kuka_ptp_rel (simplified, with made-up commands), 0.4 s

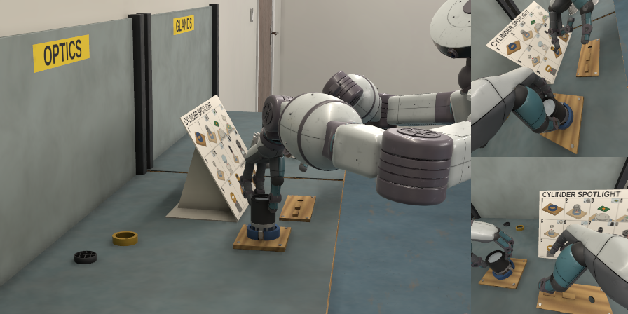R joints 110 43 -68 134 51 -75 99, 624 52 143, 0 54 -84, 100 1 1, 48, tips 21 11 153, 21 104 155, 8 55 93. L joints 135 76 -95 127 87 -56 11, 624 252 99, 0 2 -100, -74 67 1, 52, tips 22 -20 154, 34 -92 154, 9 -93 154. Torso joints 279. Base. Camera 149 1928 600, 30 -93 -22, -95 -31 1

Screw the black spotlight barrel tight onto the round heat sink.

R: PTP_REL {A1 0.24, A2 -0.03, A3 0.14, A4 0.00, A5 0.24, A6 -0.13, A7 -0.02}
R: GRIP(48.1)
L: PTP_REL {A1 -0.77, A2 -3.83, A3 0.39, A4 -9.48, A5 25.16, A6 -5.88, A7 -44.43}
L: GRIP(36.6)
L: SET_thumb({thumb_x -1.2, thumb_y -0.3, thumb_z -1.1})
SET_torso({t1 -2.1})
